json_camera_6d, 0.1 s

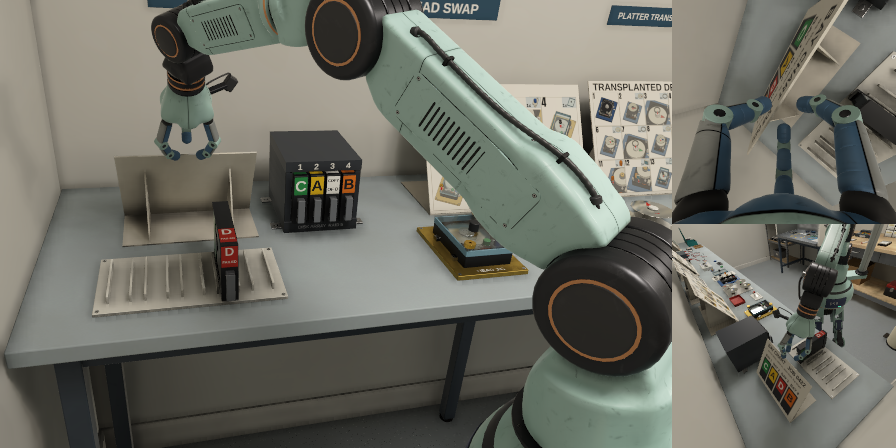R -273 -141 1055, -19 58 79, 21 81 -55, 34, tips 0 -25 147, 22 13 147, -22 12 147. Camera 560, 7 -89 -45
{"arm": {"position": [-0.273, -0.141, 1.055], "rotation": [0.959, -0.063, 0.277, 0.211, 0.811, -0.545], "gripper": 0.034, "thumb": [0.000, -0.025, 0.147], "index": [0.022, 0.013, 0.147], "middle": [-0.022, 0.012, 0.147]}}

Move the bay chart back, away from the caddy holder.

{"arm": {"position": [-0.276, -0.130, 1.070], "rotation": [0.958, -0.060, 0.279, 0.203, 0.831, -0.518], "gripper": 0.023, "thumb": [0.000, -0.020, 0.147], "index": [0.017, 0.010, 0.147], "middle": [-0.017, 0.009, 0.147]}}
